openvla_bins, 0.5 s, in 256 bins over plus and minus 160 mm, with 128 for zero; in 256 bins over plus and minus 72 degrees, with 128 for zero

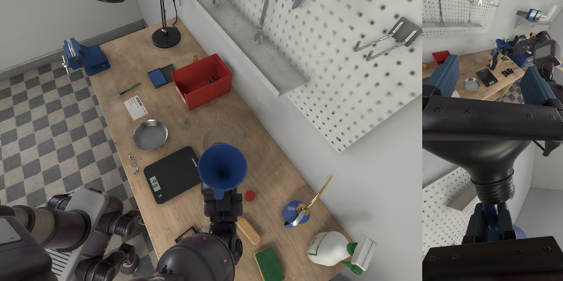R 31 98 563, 0 -92 39, -100 2 5, 17. L -696 -349 358, 98 19 -6, -19 84 -51, 94. Camera 814, -4 -44 -90

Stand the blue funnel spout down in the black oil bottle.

121 135 133 128 128 128 0 128 128 128 128 128 128 255
